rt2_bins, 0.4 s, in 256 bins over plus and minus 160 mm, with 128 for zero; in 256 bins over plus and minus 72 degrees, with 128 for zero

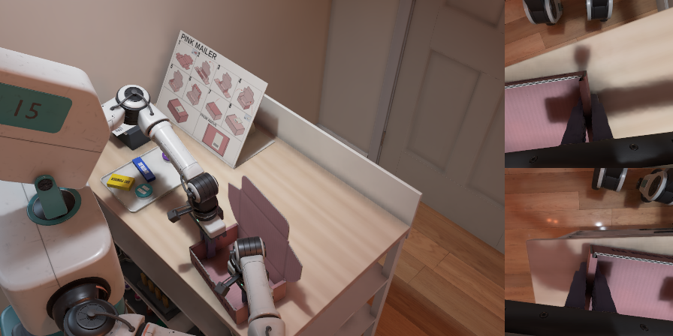R 413 -159 19, 1 -1 -100, -8 100 -1, 9. L 405 66 16, 0 0 -100, -8 100 0, 9. Base. Camera 63 -796 1274, 34 61 -71, 87 -49 0

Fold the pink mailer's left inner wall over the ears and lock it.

0 128 128 128 128 128 128 241 129 128 132 128 128 128 242 128 128 128
